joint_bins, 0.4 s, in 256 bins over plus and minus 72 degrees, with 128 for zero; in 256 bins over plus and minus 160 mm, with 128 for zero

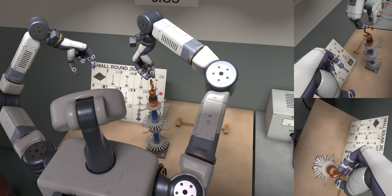R joints 120 11 -89 68 118 -95 -11, 512 7 439, -12 -41 -91, 26 87 -42, 14, tips 15 32 124, 21 61 125, 4 61 125, -13 62 121, -28 64 110. L joints 93 58 -42 99 108 -100 19, 456 253 479, -15 -21 -97, -80 60 0, 36, tips 15 -12 125, 15 -82 125, 7 -44 74, -10 -41 66, -21 -39 60. Torso joints 691. Base. Camera -361 -301 1075, 73 27 -63, 29 -95 -8

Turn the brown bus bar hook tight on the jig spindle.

123 126 136 125 129 119 85 35 128 128 128 128 128 128 128 128 128 128 128 128 128 128 128 128 128 128 128 128 128 128 97 128 128 128 128 128 128 128 128 128 128 128 128 128 128 128 128 128 128 128
